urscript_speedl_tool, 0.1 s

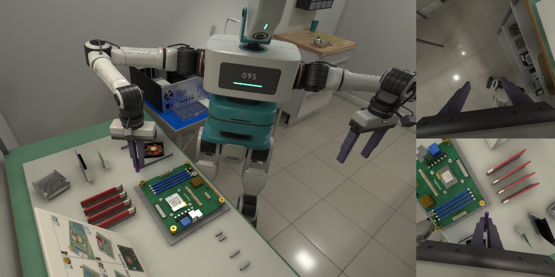R -195 608 600, 0 100 0, -100 0 2, 10. L 506 505 579, 0 100 0, -95 0 -31, 90. Base. Camera 703, 4 63 78, 100 -7 0

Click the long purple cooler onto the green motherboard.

speedl(in_tool([0.196, -0.101, -0.009, 0.03, 0.03, -0.85]), a=5) # right
rq_move(255) # right
speedl(in_tool([0.000, 0.000, 0.000, 0.00, 0.00, 0.00]), a=5) # left
rq_move(77) # left
set_base([0.000, 0.000, 0.00])
